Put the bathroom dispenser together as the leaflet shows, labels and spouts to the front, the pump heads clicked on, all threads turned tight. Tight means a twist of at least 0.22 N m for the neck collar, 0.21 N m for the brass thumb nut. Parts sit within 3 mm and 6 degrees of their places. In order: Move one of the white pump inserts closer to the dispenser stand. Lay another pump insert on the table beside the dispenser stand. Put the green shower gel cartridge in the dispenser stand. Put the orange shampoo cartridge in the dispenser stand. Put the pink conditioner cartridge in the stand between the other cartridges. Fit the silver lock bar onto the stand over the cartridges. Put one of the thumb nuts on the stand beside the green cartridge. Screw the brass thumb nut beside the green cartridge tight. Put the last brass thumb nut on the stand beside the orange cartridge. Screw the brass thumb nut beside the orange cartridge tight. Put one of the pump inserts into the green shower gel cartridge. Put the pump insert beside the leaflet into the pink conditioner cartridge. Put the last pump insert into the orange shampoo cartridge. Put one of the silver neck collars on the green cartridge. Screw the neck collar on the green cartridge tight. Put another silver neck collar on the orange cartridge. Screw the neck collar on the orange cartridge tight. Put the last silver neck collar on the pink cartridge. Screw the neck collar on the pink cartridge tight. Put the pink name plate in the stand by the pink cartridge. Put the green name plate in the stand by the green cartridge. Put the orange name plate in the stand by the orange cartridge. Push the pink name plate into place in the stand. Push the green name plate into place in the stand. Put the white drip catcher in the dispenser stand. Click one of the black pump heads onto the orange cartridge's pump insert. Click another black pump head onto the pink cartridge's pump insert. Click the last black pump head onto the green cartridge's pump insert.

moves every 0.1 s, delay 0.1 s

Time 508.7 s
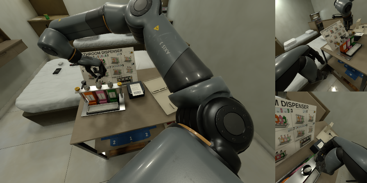C548 R442585355501600501588499548015t517531623i525564624m506561624r486543556e503517327 L343569286534594505485511402012t517474624i525433625m506456575r487460566e379550199 E462548

R495504499500500500500
Rt504527490i499484495m500486494
Rt503522492i499486495m500488495
hold
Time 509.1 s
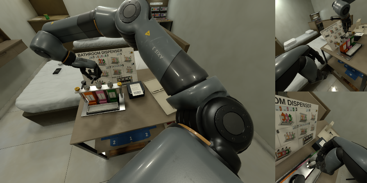C548 R437587354501600501588499548015t517531623i525564624m506561624r486543556e499519326 L342569286534594505485511402012t517474624i525433625m506456575r487460566e379550199 E462548

hold
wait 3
R501499500
hold
R501500500
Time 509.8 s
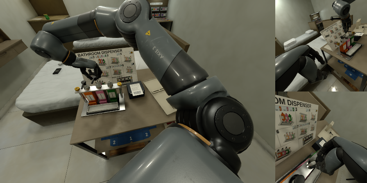C548 R438587354501600501588499548016t517530623i525564624m506561624r486543556e499519326 L343569286534594505485511402012t517474624i525433625m506456575r487460566e379550199 E462548

hold
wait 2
R501502500502498500500
R501505499503495500500
R501506498503494500500
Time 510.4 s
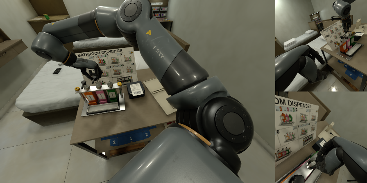C548 R438587354501600503587498550016t517530623i525564624m506561624r486543556e500519326 L343569286534594505485511402012t517474624i525433625m506456575r487460566e379550199 E462548

R501506499503495500500
R501503499502497500500
R500501499501499500500
hold
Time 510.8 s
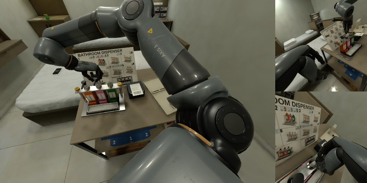C548 R438589353500600506583496555016t517530623i525564624m506561624r486543556e501518326 L343569286534594505485511402012t517474624i525433625m506456575r487460566e379550199 E462548

hold
hold
R500502500
R501504501
R501506501
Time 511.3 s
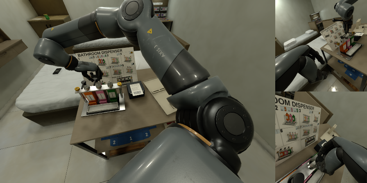C548 R438590354501600507583496555016t517530623i525564624m506561624r486543556e500518326 L343569286534594505485511402012t517474624i525433625m506456575r487460566e379550199 E462548

R500508500
R500509500
R500512500500500499500t503527490i499485495m500487494
R500515501t504530488i499483494m500485493
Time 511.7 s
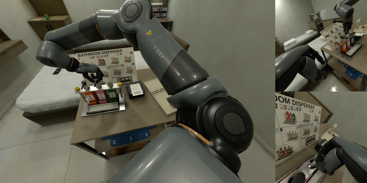C548 R438592354500600507584496555016t517530623i525564624m506561624r486543556e500519327 L342568287534594506485511402012t517474624i525433625m506456575r487460566e378550199 E462548

R500517501t505533485i499481493m500484492
Rt505534485
R500514501
hold
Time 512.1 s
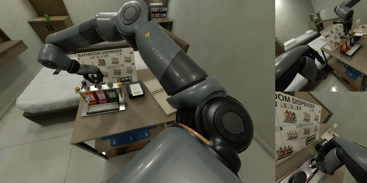C548 R438594354501600508584495555015t517531622i525564624m506561624r486543556e499520327 L342569287534594506485511402012t517474624i525433625m506456575r487460566e378550199 E462548

R500512501
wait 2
R500508501
R500504501
R500500501
R500496501
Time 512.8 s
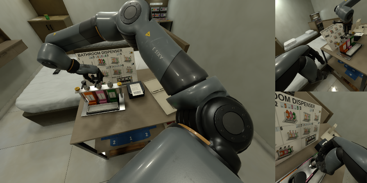C548 R438593354501600507584495555015t517531622i525564624m506561624r486543556e499520327 L342569286534594506485511402012t517474624i525433625m506456575r487460566e378550199 E462548

hold
Rt504530487i499483494m500485492
Rt505533485i498481493m500483491
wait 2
Rt502518494i499490497m500491496
Rt500499500i500499500m500499500
Ri500501500m500501500
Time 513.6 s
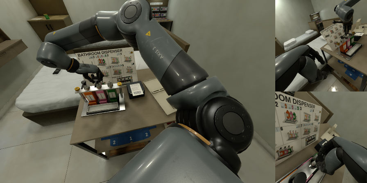C548 R438593354501600507583495555016t516530622i525564624m506561624r486543556e500519326 L343569286534594505485511402012t517474624i525433625m506456575r487460566e379550199 E462548

Rt500499500i500502500m500501500
Rt500499500i500502500m500502500
Rt500498500i500503500m500503500
Rt500492500i501508500m500510499r500499504
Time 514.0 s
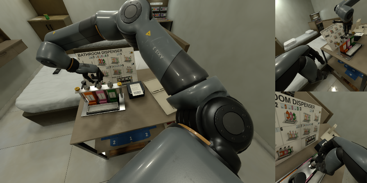C548 R438592354501600507583495555021t516528623i525566625m506564625r486543556e500519326 L343569286534594505485511402012t517474624i525433625m506456575r487460566e379550199 E462548

Rt501491500i501508500m500513499r500498506
Rm500509500r500497507
Rt501497501r500499506
Rr500500504
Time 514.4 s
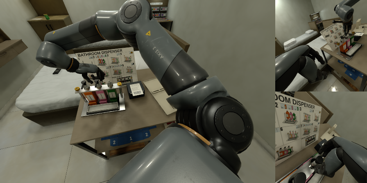C548 R438592354501600507583495555039t517520623i526574625m506575624r487540562e500519326 L343569286534594505485511402012t517474624i525433625m506456575r487460566e379550199 E462548

Rr500500503
hold
Rr500500501
hold
R500499500
R501494500
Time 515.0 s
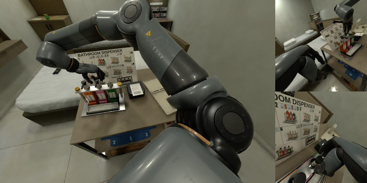C548 R438592354501600507583495555040t517519624i526575625m506576625r487540567e500519326 L343569286534594505485511402012t517474624i525433625m506456575r487460566e379550199 E462548

R503485501
R511480503
R523481507
R536484512
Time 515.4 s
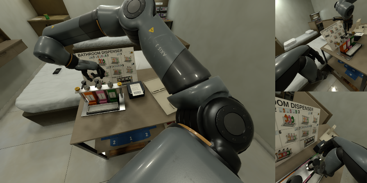C548 R440587354501600507584495555040t517519624i526575625m506576625r487540567e503516327 L343569286534594505485511402012t517474624i525433625m506456575r487460566e379550199 E462548

R546484515501501501500
R551485517e549483506
R553486517e549485503
R553489517
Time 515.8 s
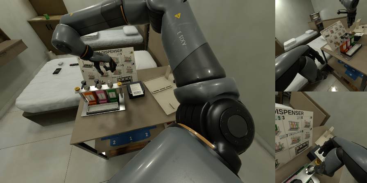C548 R459580361500600508584496554040t517519624i526575625m506576625r487540567e521509330 L342569286534594505485511402012t517474624i525433625m506456575r487460566e379550199 E462548

R554493518501501499500
R554499518
R553505518
R552512518
